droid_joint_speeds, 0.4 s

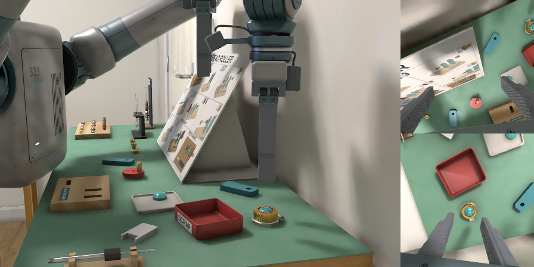R joints 135 28 -132 112 -57 64 68, 542 -167 93, 0 -1 -100, 13 99 -1, 52. L joints 120 29 -82 115 124 -98 91, 434 88 235, 0 0 -100, 0 -100 0, 128. Torso joints 575. Camera 468 -824 275, -5 98 -19, 100 5 0

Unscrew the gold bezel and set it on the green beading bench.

[0.07, -0.18, -0.28, 0.01, 0.16, -0.28, 1.21, 0.59, 0.00, 0.00, 0.00, 0.00, 0.00, 0.00, 0.00, 0.00, -0.001]
